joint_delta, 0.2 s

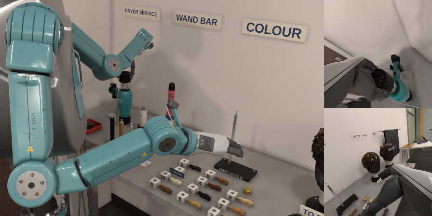R joints -5 21 9 119 36 -48 54, 478 -265 1037, 48 69 -55, 83 -55 4, 96, tips 15 -12 123, 21 106 124, 4 106 125. L joints 44 4 43 80 -66 -111 80, 370 545 1008, 1 -1 -100, 79 -61 1, 51, tips 15 -14 124, 22 -80 125, 4 -78 125. Torso joints 429. Base. Camera 98 -969 1447, 28 89 -36, 96 -28 5

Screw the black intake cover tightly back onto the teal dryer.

L497499503495503505506485t502467492i499521496m500513497 B500500500
